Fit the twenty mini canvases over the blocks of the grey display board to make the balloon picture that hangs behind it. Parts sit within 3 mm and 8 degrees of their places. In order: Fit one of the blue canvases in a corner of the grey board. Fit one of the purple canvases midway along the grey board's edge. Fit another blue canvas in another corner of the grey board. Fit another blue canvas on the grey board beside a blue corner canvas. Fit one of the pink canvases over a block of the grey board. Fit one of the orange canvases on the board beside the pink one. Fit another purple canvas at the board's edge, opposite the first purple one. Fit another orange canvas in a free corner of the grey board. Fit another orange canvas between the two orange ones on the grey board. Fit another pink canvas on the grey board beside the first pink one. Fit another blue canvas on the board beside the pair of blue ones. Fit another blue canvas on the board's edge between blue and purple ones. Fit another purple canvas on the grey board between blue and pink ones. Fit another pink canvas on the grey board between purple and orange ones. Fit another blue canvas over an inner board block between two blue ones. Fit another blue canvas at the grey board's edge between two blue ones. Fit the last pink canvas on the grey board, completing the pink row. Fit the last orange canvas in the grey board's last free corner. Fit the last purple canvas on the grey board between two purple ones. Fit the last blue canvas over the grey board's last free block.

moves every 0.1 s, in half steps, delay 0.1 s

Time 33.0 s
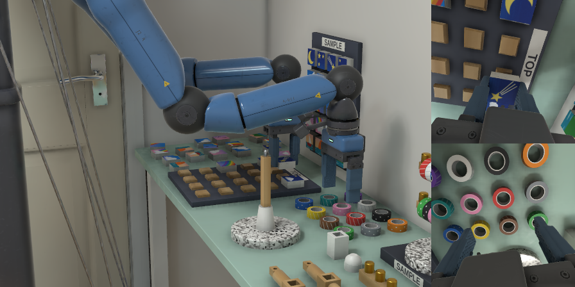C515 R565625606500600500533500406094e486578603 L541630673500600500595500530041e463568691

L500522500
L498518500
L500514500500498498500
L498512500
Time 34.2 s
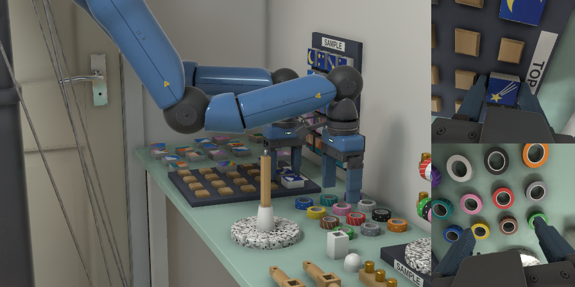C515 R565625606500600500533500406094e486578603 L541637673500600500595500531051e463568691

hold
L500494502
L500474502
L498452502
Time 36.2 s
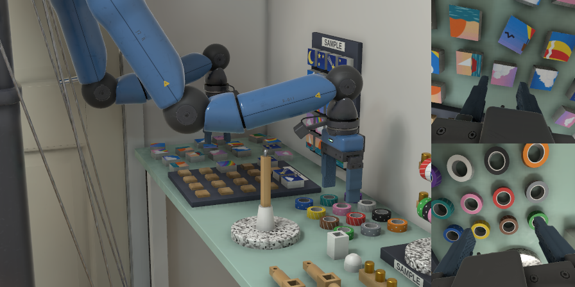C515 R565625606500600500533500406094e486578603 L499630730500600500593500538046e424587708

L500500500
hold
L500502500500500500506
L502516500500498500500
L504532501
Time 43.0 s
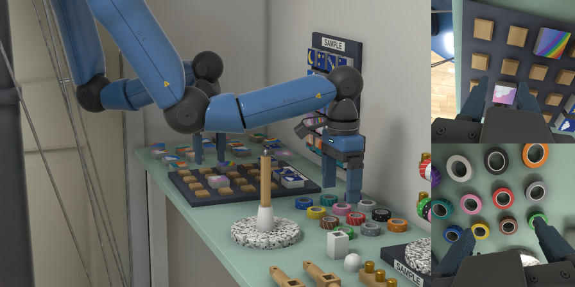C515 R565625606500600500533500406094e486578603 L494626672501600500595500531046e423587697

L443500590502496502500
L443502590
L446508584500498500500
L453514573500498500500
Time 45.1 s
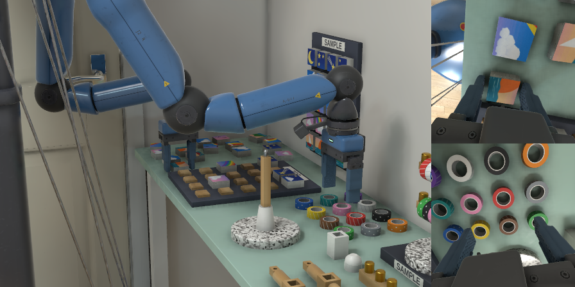C515 R565625606500600500533500406094e486578603 L474640702500600500594500535056e395588704

L500498500500500500460
L500498500500500500460
L500500500500500500490
L500500500500500500490
L500496500500500500490
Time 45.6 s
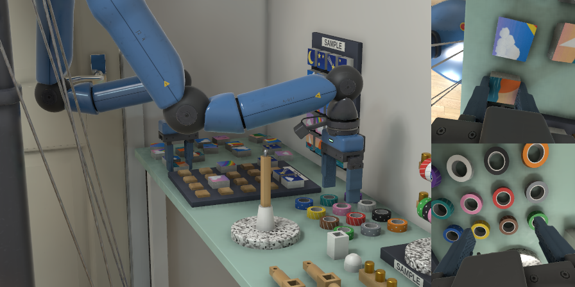C515 R565625606500600500533500406094e486578603 L474640702500600500594500535041e395588704

L498476500
L498454498
L503436488
L508432475
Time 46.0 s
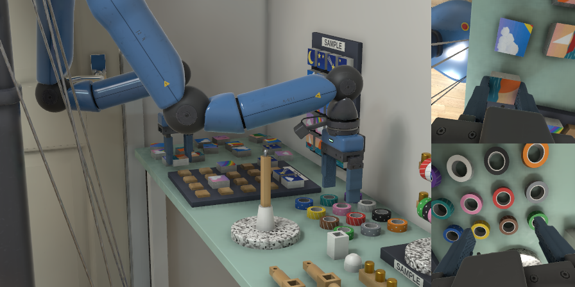C515 R565625606500600500533500406094e486578603 L474633701500600500594500535041e395588704

L513452452500502500500
L520478431
L524494413500504502500
L528498402
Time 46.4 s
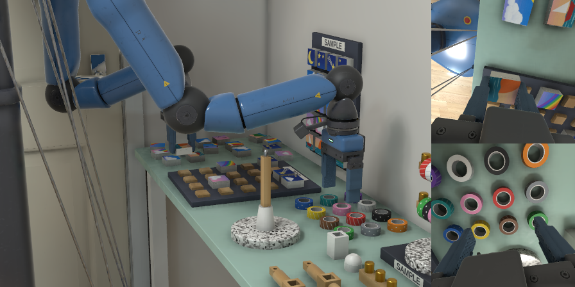C515 R565625606500600500533500406094e486578603 L478625689500600501594500534041e401589704

L529500398498504500500
L527502399
L525508407498502500500
L522514419498502500500
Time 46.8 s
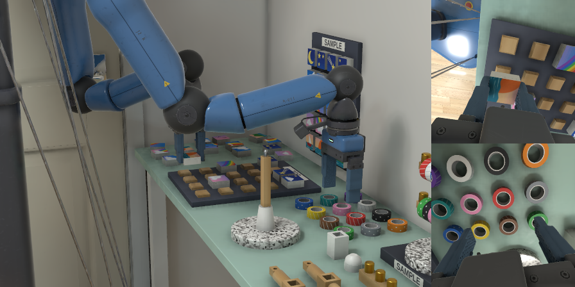C515 R565625606500600500533500406094e486578603 L484625668500600501595500532041e413589700

L515518442498502500500
L510518465
L505510485
hold
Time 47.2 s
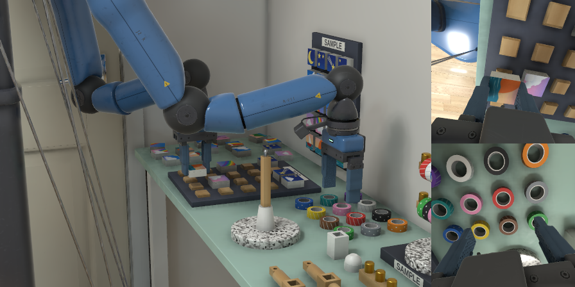C515 R565625606500600500533500406094e486578603 L487629656500600500595500531041e420588696

hold
L498512502500502500500
L498526502
L500528502
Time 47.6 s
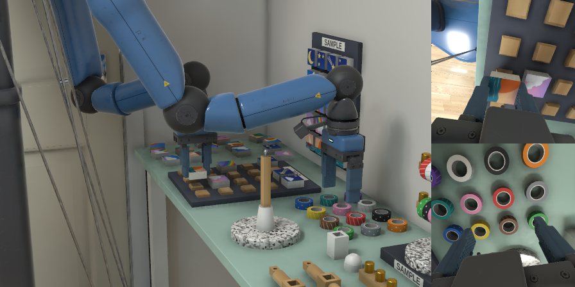C515 R565625606500600500533500406094e486578603 L487630656500600500595500530041e420588696

L500522500
L500518500
L500516500
L500512500
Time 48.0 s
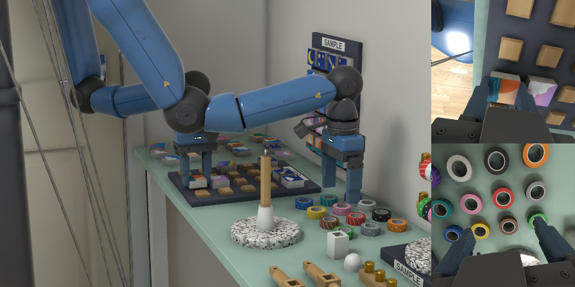C515 R565625606500600500533500406094e486578603 L487635657500600500595500530041e419588696

L500510500
hold
hold
L500500500
hold
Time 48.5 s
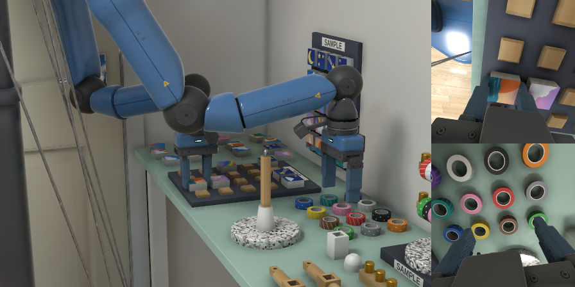C515 R565625606500600500533500406094e486578603 L487637656500600500595500530041e419588696

hold
hold
L500500500500500500510
L500500500500500500505
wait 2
L500498500
L500480500
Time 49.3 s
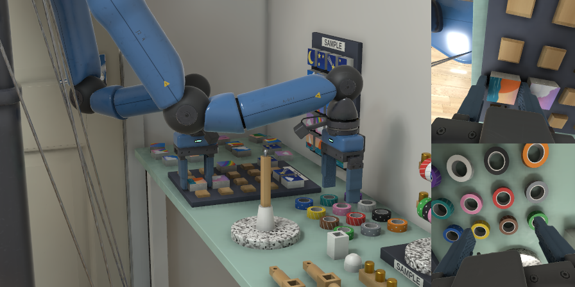C515 R565625606500600500533500406094e486578603 L487637656500600500595500530048e419588696

L500456502
L495448511
L490454524
L485472550
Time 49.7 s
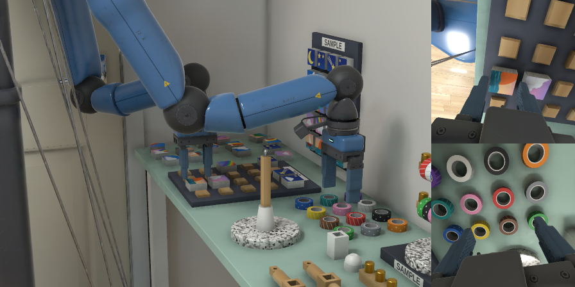C515 R565625606500600500533500406094e486578603 L487629657500600500595500530046e419588696

L477490575
L470498596500498500500
L468500606
L468500608502498500500
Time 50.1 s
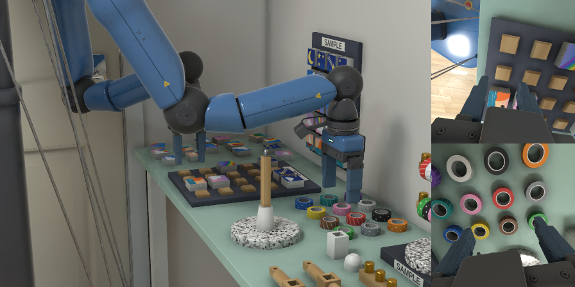C515 R565625606500600500533500406094e486578603 L482625673500600499595500530046e411589702

L468500608
L467500609502498500500
L467502609
L469508602502498500500
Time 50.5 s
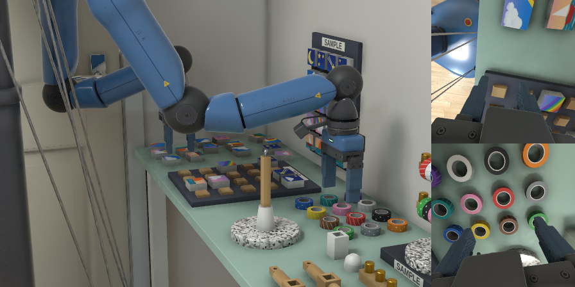C515 R565625606500600500533500406094e486578603 L475625696500600499595500532046e398589704

L472514590
L481518567
L488518544
L495512521
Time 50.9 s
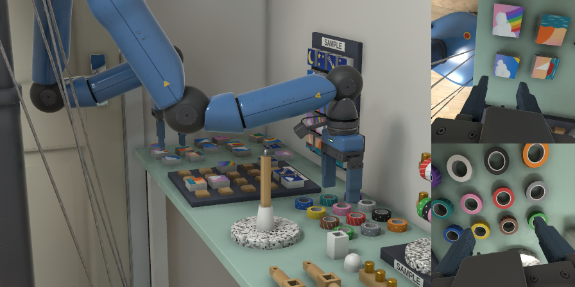C515 R565625606500600500533500406094e486578603 L469628715500600499595500533046e392588701

L499504506
hold
L500500500
L500502500500500500510
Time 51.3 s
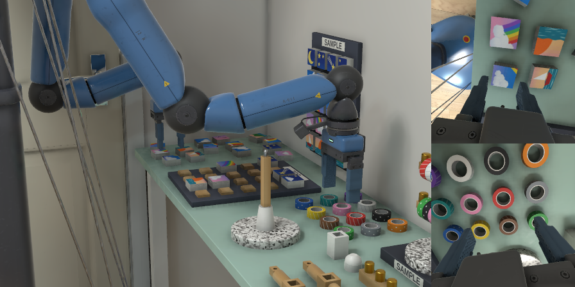C515 R565625606500600500533500406094e486578603 L468630718500600500595500533046e392588700

L502514502
L503530503
L502538502
L500538500
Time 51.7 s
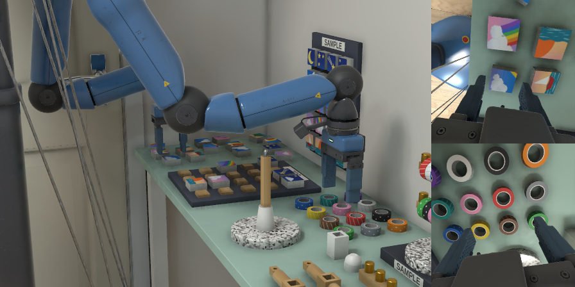C515 R565625606500600500533500406094e486578603 L468634718500600500595500532056e392588700

L500530500
L500520500
L498510500
hold
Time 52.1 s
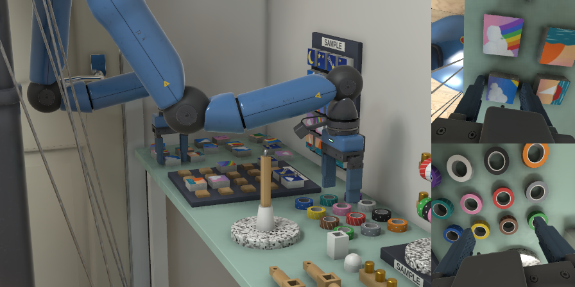C515 R565625606500600500533500406094e486578603 L468640719500600500595500533056e391588700

hold
L500500500500498500460
L500500500500498500460
L500498500500500500460
L500498500500500500460
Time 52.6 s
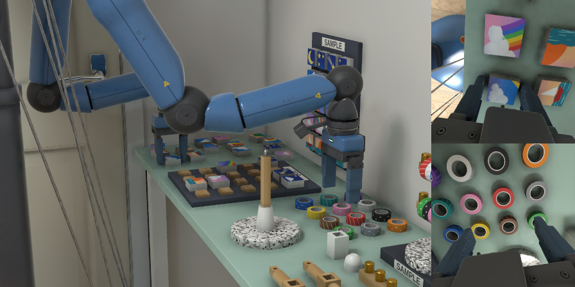C515 R565625606500600500533500406094e486578603 L468640719500600500594500533054e391588700

L500500500500500500490
L500500500500500500490
L500498500500500500490
L500480500
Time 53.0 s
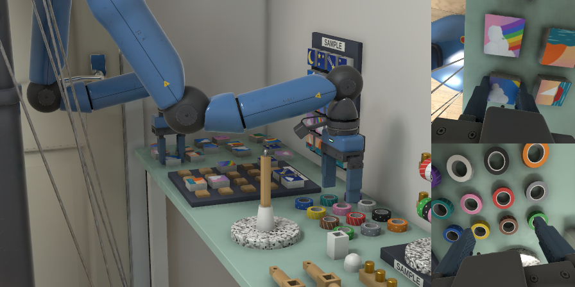C515 R565625606500600500533500406094e486578603 L468640719500600500594500533041e391588700

L500458500
L506440491
L515430479
L532446456500502500500
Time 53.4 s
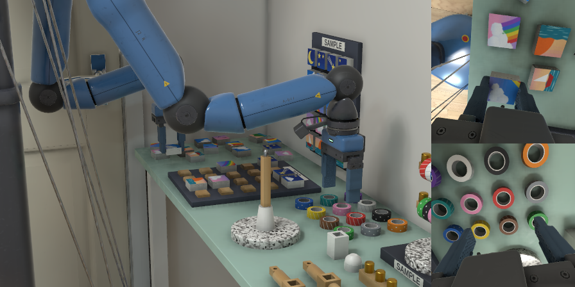C515 R565625606500600500533500406094e486578603 L469630717500600500594500533041e392588700

L547474435
L562492416
L571498405
L576500400498502500500
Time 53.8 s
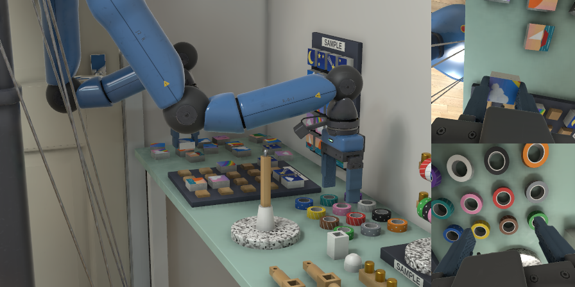C515 R565625606500600500533500406094e486578603 L480625702500600501595500532041e402589703

L574500398
L574500398
L574500398
L576500398498502500500
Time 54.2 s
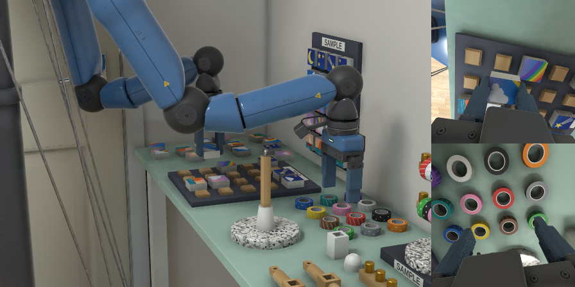C515 R565625606500600500533500406094e486578603 L497624680500600501595500532041e420588700

L576502398
L571506405
L562514416
L545518436
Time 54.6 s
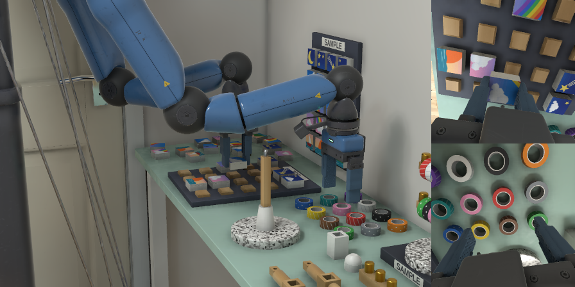C515 R565625606500600500533500406094e486578603 L513625659499600500595501531041e439582690

L527518461
L514512483498502498500
L505504495
hold
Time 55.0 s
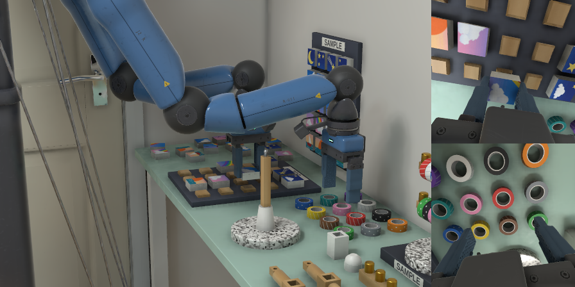C515 R565625606500600500533500406094e486578603 L518629652500600500595500530041e446578685

hold
L500512500
L498524500
L498528500
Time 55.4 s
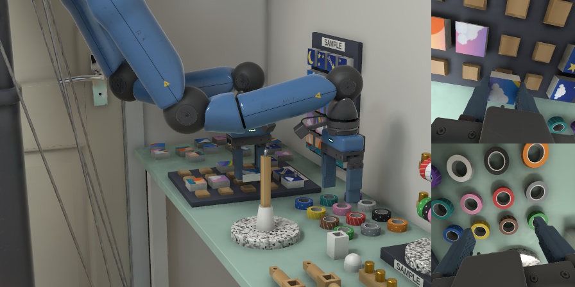C515 R565625606500600500533500406094e486578603 L518630651500600500595500530041e446578685

L500524500500498500500
L500518502
L500514500
L500512500
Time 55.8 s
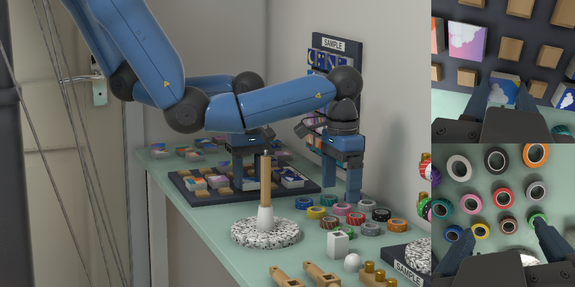C515 R565625606500600500533500406094e486578603 L518635652500600500595500531041e446578685

L500510500
hold
L500504500
hold
hold
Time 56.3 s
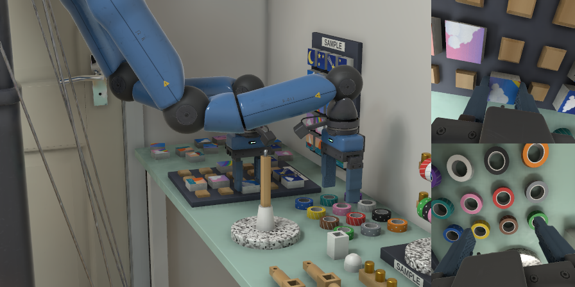C515 R565625606500600500533500406094e486578603 L518637652500600500595500531041e446578685

L500500500
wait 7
L500500500500500500510
L500500500500500500505
hold
hold
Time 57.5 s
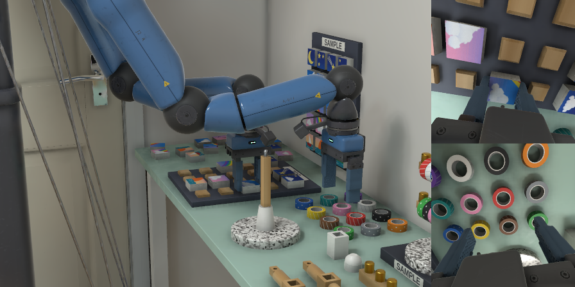C515 R565625606500600500533500406094e486578603 L518637652500600500595500531041e446578685

hold
hold
hold
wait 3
L500494500
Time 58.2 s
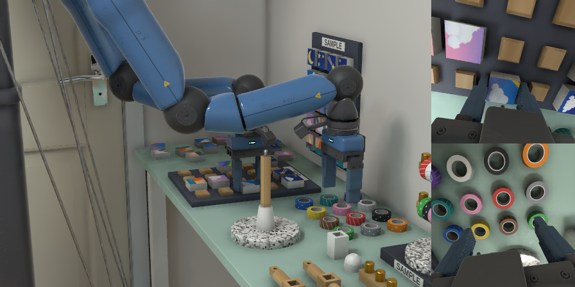C515 R565625606500600500533500406094e486578603 L518637652500600500595500531046e446578685

L500472500
L499452504
L493450515
L484458533
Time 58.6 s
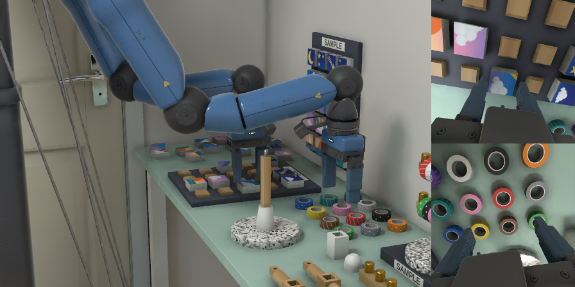C515 R565625606500600500533500406094e486578603 L518630652500600500595500531046e446578685

L472478559500498500500
L463494584500496500500
L455500601502496500500
L451500608502496500500
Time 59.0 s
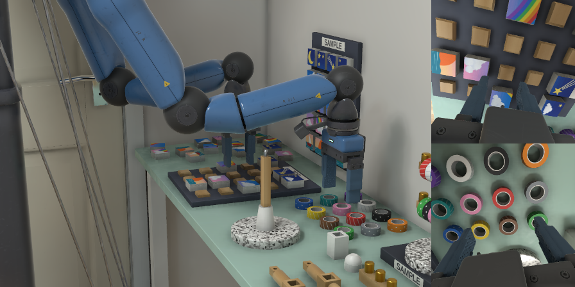C515 R565625606500600500533500406094e486578603 L512625667500600500595500533046e439582691

L450502612500496500500
L450502612500496500500
L448500611502496502500
L448500611502494502500
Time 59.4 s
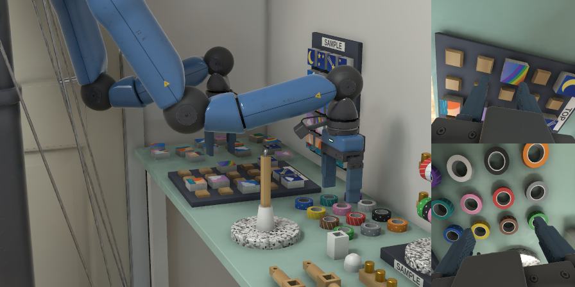C515 R565625606500600500533500406094e486578603 L500626691501600499594500535046e425587700

L450500612
L453502610502496500500
L457510601502496500500
L462516586502496500500
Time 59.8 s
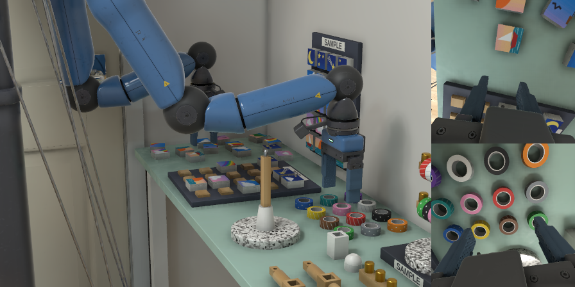C515 R565625606500600500533500406094e486578603 L489626715500600499592500539046e414589704

L472518561
L485518538
L494512517
hold
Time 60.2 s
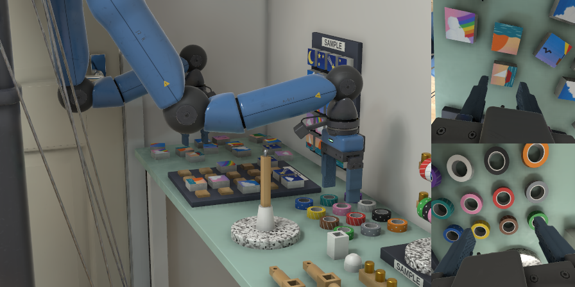C515 R565625606500600500533500406094e486578603 L484630726500600500592500540046e409589704

hold
L500502500500500500510
L500516500
L500532500
L500538500
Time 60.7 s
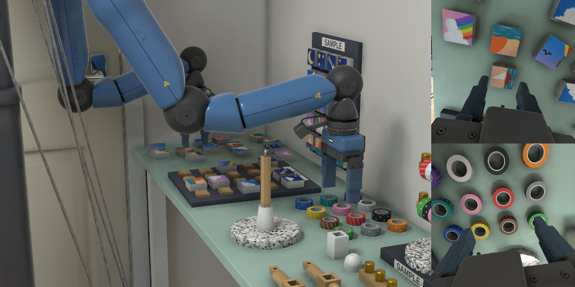C515 R565625606500600500533500406094e486578603 L484631727500600500592500540047e409589704

L500536500
L500528500
L500518500
L500508500
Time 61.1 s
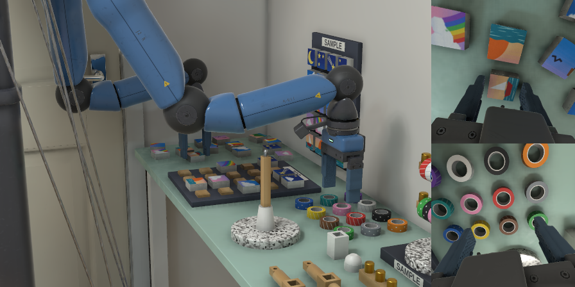C515 R565625606500600500533500406094e486578603 L484639727500600500592500540056e408589704

hold
hold
L498498500500498500460
L498500500500498500460
L500500500500500500460
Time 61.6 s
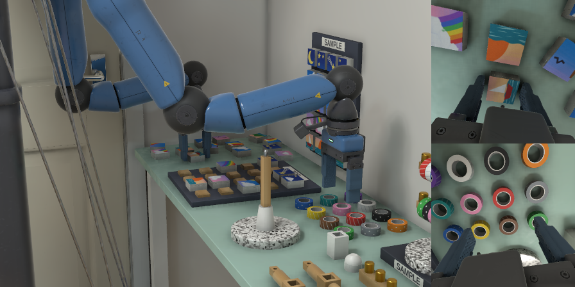C515 R565625606500600500533500406094e486578603 L484640727500600500591500540056e408589704

L500500500500500500460
L500500500500500500490
L500500500500500500490
L500496500500500500490
L500476500
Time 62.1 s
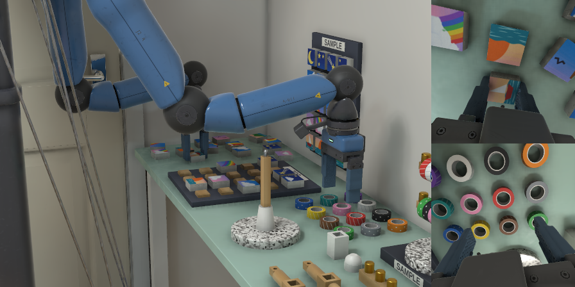C515 R565625606500600500533500406094e486578603 L484640727500600500591500541041e408589704

L500454498500502500500
L499436494500510500500
L498430489500524500500
L497452479500546500500
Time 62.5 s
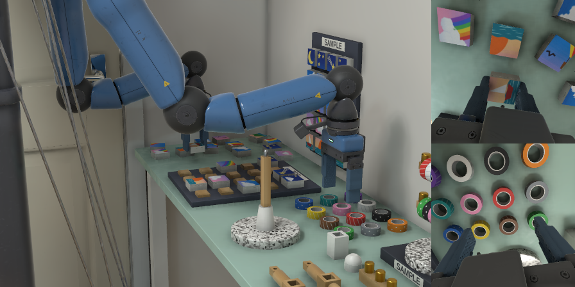C515 R565625606500600500533500406094e486578603 L484631726500600500593500538041e409589704

L494480470500564502500
L494494462500580502500
L495498458500590500500
L495500458500592500500
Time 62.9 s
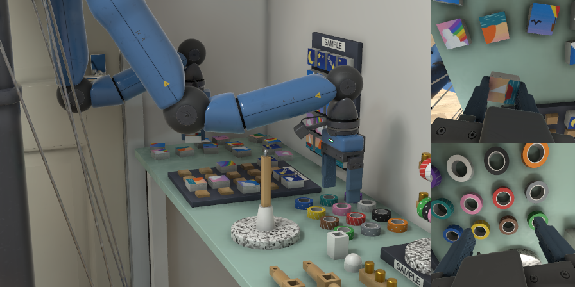C515 R565625606500600500533500406094e486578603 L483624720500600500600500492041e408589704

L493500457500592500500
L494500456498594500500
L496500456498594500500
L495500458500594500500
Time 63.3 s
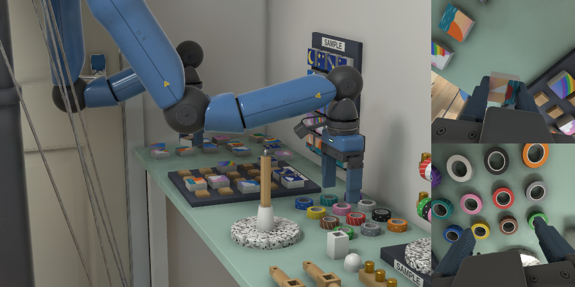C515 R565625606500600500533500406094e486578603 L482625710500600500571500429041e406589703

L493500457500594500500
L493500457500594500500
L494500456500594500500
L496500456500592500500
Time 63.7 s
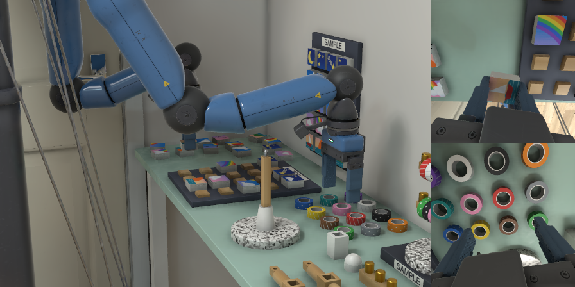C515 R565625606500600500533500406094e486578603 L481625701500600500506500400041e404589703

L495500458500592502500
L493500457500594502500
L493500457500592500500
L494506462498584500500
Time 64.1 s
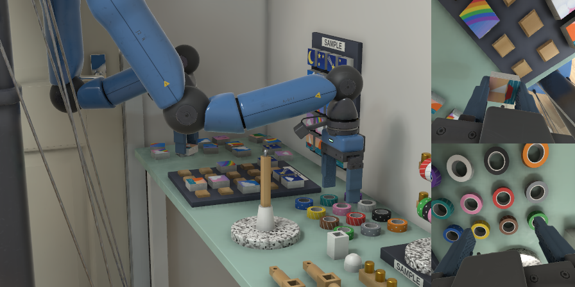C515 R565625606500600500533500406094e486578603 L480625691500600501440500420041e404589704

L495514466498574500500
L497518475500554500500
L497516485500534500500
L499508494
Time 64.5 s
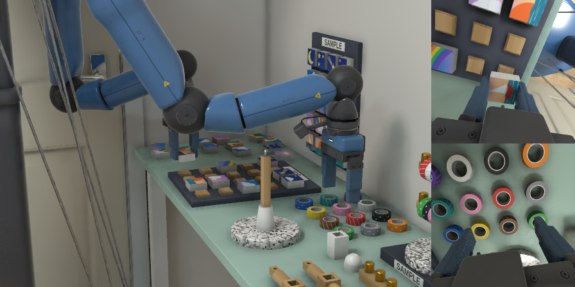C515 R565625606500600500533500406094e486578603 L479627684500600500407500463041e404589704

L498502500500504500500
L500500500
hold
L500500500
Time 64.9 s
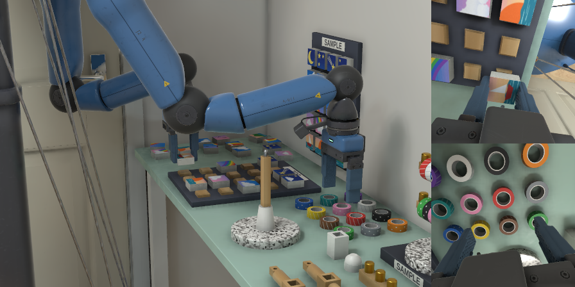C515 R565625606500600500533500406094e486578603 L479629683500600500405500470041e404589704

L500510502
L500522502
L500526500
L500524500
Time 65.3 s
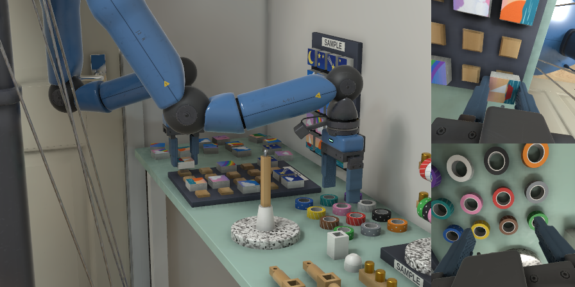C515 R565625606500600500533500406094e486578603 L479632683500600500405500470041e404589704

L500518500
L500514500
L500512500
L500510500
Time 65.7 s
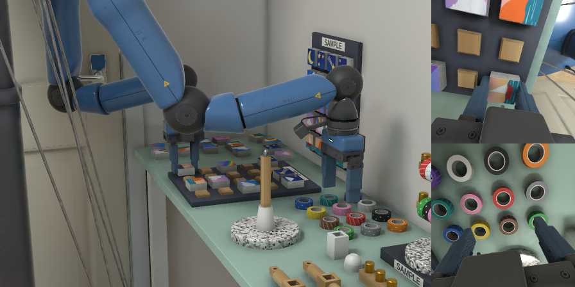C515 R565625606500600500533500406094e486578603 L479636683500600500405500470041e403589704

L500506500
hold
hold
L500500500
hold
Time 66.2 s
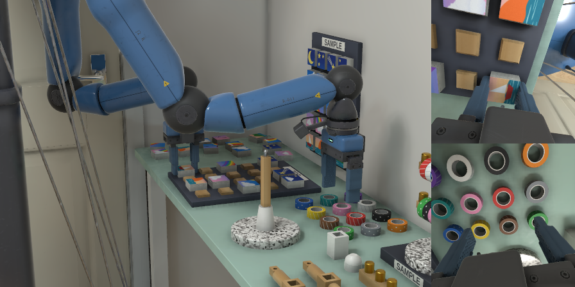C515 R565625606500600500533500406094e486578603 L479637683500600500405500470041e403589704

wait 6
L500500500500500500510
L500500500500500500505
hold
hold
